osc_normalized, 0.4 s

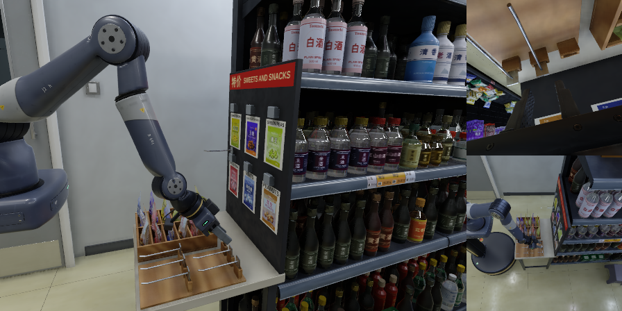R 595 -157 822, 67 0 -74, 0 100 0, 34. Camera 370 -758 1203, 37 90 -22, 93 -37 3

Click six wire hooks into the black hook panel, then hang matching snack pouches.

[0.021, 0.003, -0.077, 0.000, 0.000, 0.000, 0.38]
